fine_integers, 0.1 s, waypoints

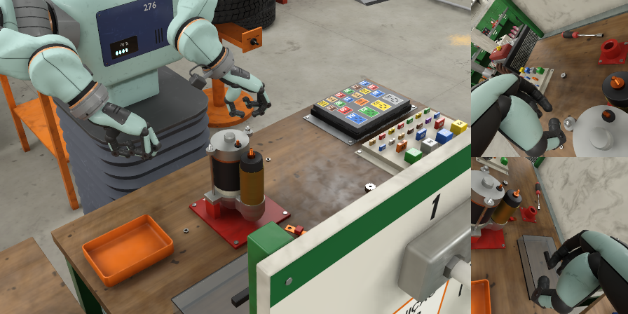R 447 -218 251, 0 1 -100, 76 65 0, 8, tips 15 25 91, 15 54 92, 6 36 62. L 420 47 211, 0 0 -100, -52 -85 0, 5, tips 14 -26 90, 15 -52 92, 5 -37 62. Base. Camera 1133 -520 795, -64 48 -60, 62 79 -3
44713,-21804,25123,-13209,-28481,-92,786,1472,2469,9055,1451,5425,9200,565,3603,6197,41990,4697,21065,30214,-8506,11,529,1440,-2639,9031,1480,-5199,9189,540,-3656,6203,0,0,0

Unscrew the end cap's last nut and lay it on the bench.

44740,-21724,25130,-13211,-28484,-87,834,1409,2502,9063,1451,5421,9194,564,3608,6213,41998,4694,21095,29215,-11493,-15,545,1438,-2612,9118,1499,-5166,9155,529,-3688,6225,-18,-6,-1
